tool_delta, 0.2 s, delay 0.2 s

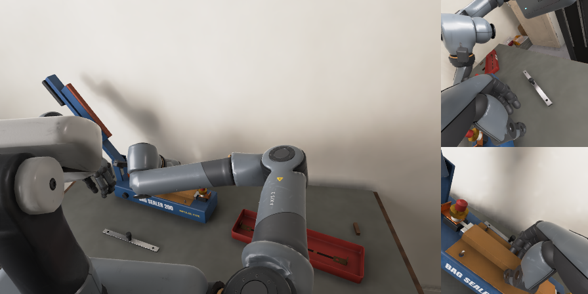R -184 587 679, 1 100 5, 33 -5 94, 24, tips 17 27 123, 25 68 124, 6 67 124, -14 42 56. L -377 558 626, 5 100 -2, -92 5 38, 25, tips 17 -26 124, 25 -68 125, 6 -67 125, -13 -40 66. Camera 673, -1 55 84, 100 2 0

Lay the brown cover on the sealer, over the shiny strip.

R500500501500500500508t500495500i500504500m500504500r500500501 L500500500t500500500i500500500m500499500r500500500
